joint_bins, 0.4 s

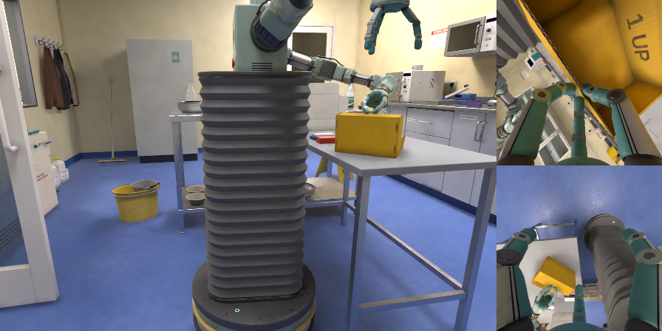R joints 141 67 -116 126 -103 119 46, 335 -330 1178, 0 0 -100, -87 50 0, 138, tips 0 -77 146, 66 39 147, -67 39 147. L joints 75 20 -93 52 -70 108 39, 490 30 968, -57 -67 -47, 30 36 -88, 13, tips 0 12 147, 12 -7 147, -14 -9 146. Torso joints 423. Base. Camera -108 -1169 1071, 7 97 -25, 100 -8 -1

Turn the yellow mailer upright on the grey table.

128 128 128 128 128 128 128 248 128 128 128 128 128 128 128 128 128 128 128 128 128 128 127 128 0 128 131 128 124 131 128 132 130 128 128 128 128 128
